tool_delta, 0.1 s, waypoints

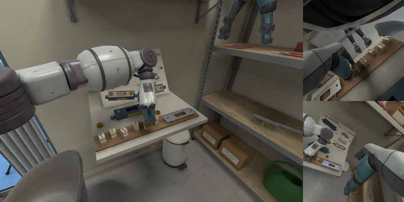R 266 26 425, 0 100 0, -30 0 96, 119, tips 21 -14 152, 30 130 154, 6 130 155. L -22 351 436, 0 100 0, -24 0 97, 9, tips 21 -38 154, 24 -80 155, 9 -54 93. Camera 397, 0 51 86, 100 0 0

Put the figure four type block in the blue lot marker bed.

R500500500 L501500500500500499491t501494498i500506498m500500497
